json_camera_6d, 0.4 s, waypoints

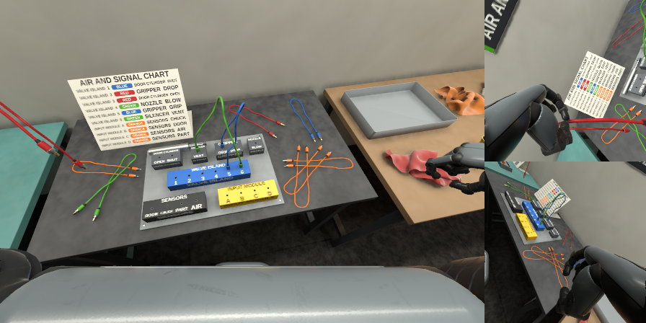R 474 45 451, 1 53 85, -64 -65 41, 10, tips 17 28 108, 26 65 109, 6 43 75, -13 40 66. L -531 -158 357, -34 46 82, -15 83 -53, 0, tips 17 -36 108, 24 -52 110, 6 -45 64, -14 -43 56. Base. Head 0 57. Camera 715, 0 -54 -84
{"right": {"position": [0.474, 0.045, 0.451], "rotation": [-0.768, 0.546, -0.335, -0.641, -0.648, 0.412], "gripper": 0.010, "thumb": [0.017, 0.028, 0.108], "index": [0.026, 0.065, 0.109], "middle": [0.006, 0.043, 0.075], "ring": [-0.013, 0.040, 0.066]}, "left": {"position": [-0.531, -0.158, 0.357], "rotation": [0.930, 0.300, 0.212, -0.148, 0.833, -0.532], "gripper": 0.000, "thumb": [0.017, -0.036, 0.108], "index": [0.024, -0.052, 0.110], "middle": [0.006, -0.045, 0.064], "ring": [-0.014, -0.043, 0.056]}, "base": [0.000, 0.000, 0.000], "head": [-0.001, 0.999]}

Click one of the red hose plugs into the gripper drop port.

{"right": {"position": [0.474, 0.045, 0.451], "rotation": [-0.766, 0.548, -0.335, -0.642, -0.648, 0.410], "gripper": 0.010, "thumb": [0.017, 0.028, 0.107], "index": [0.025, 0.064, 0.109], "middle": [0.006, 0.043, 0.075], "ring": [-0.013, 0.041, 0.066]}, "left": {"position": [-0.531, -0.158, 0.357], "rotation": [0.930, 0.300, 0.213, -0.148, 0.834, -0.532], "gripper": 0.000, "thumb": [0.019, -0.043, 0.105], "index": [0.023, -0.045, 0.105], "middle": [0.006, -0.045, 0.064], "ring": [-0.013, -0.043, 0.056]}, "base": [0.000, 0.000, 0.000], "head": [0.000, 0.999]}
